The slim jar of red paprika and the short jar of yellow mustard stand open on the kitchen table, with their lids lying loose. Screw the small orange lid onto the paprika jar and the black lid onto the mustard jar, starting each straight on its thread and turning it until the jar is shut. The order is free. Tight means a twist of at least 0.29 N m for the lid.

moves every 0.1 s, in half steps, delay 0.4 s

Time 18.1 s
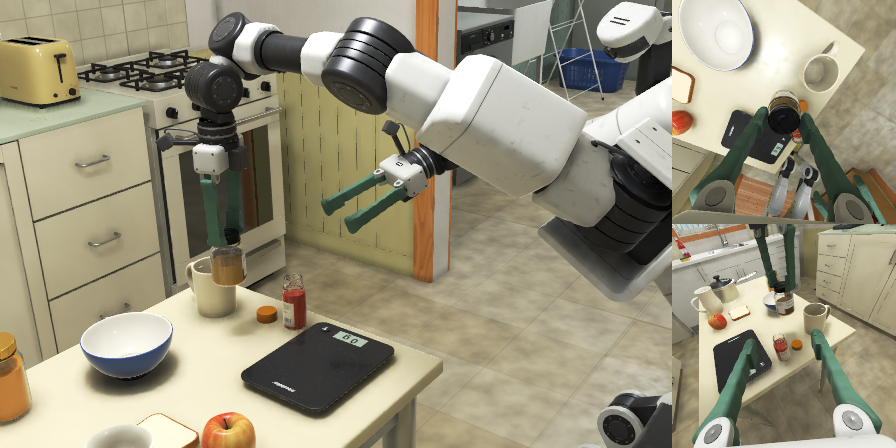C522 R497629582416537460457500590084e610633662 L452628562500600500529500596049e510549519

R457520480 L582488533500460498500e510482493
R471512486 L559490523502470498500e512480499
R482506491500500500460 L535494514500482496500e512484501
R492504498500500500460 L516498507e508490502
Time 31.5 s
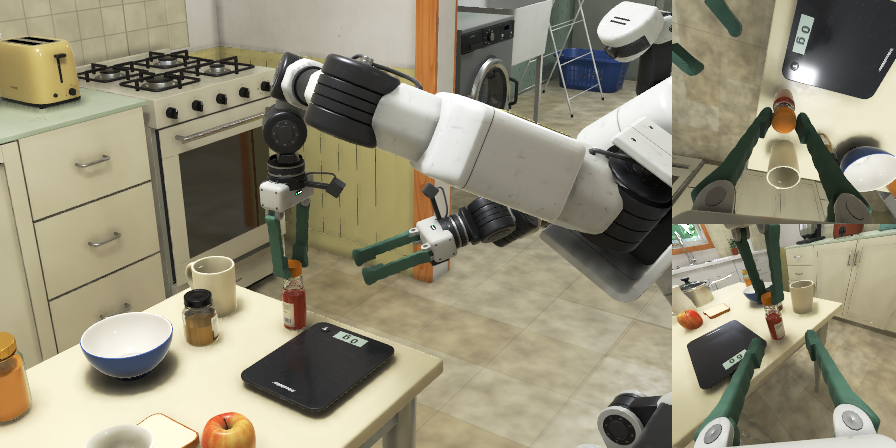C522 R508653578406528482481500598067e625657655 L477648566499600500445500417038e504556500

L500502500
L500506500
L500510500
L500510500
L500500500
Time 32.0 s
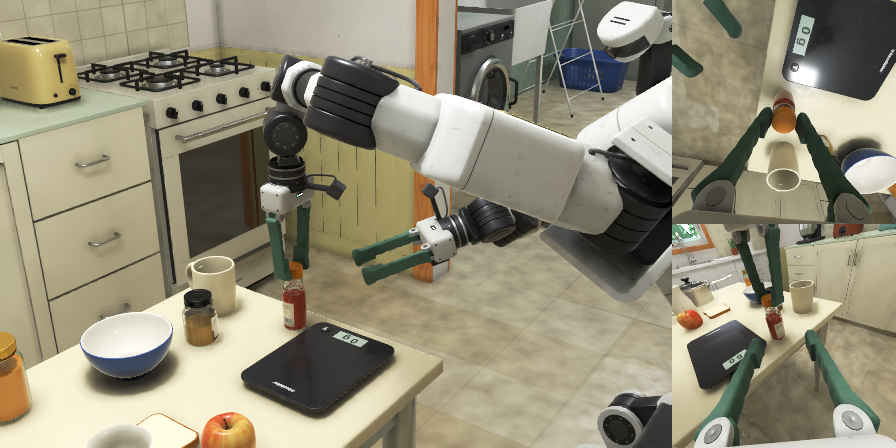C522 R508653578406528482481500598067e625657655 L477649566500600500445500417038e503557500

hold
hold
hold
hold
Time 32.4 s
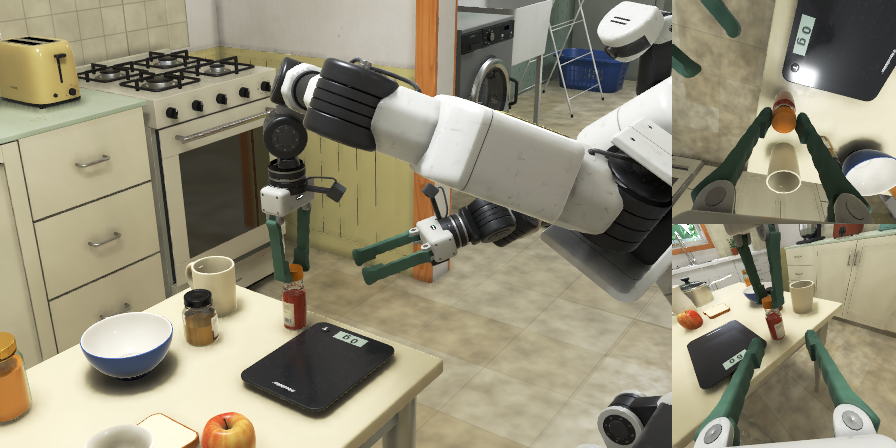C522 R508653578406528482481500598067e625657655 L477650566500600500445500417038e503557500

hold
L500490500
L498482502
L487476509e509480515
L475478515e512476529
L473484516e510482529
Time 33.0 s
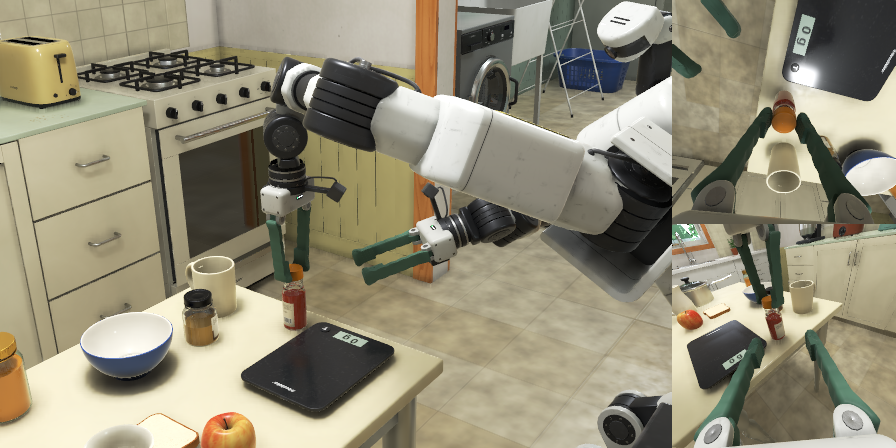C522 R508653578406528482481500598067e625657655 L477650566500600500445500417038e503557500

L479494515e507490522
L490504507
L496510502
L500510500
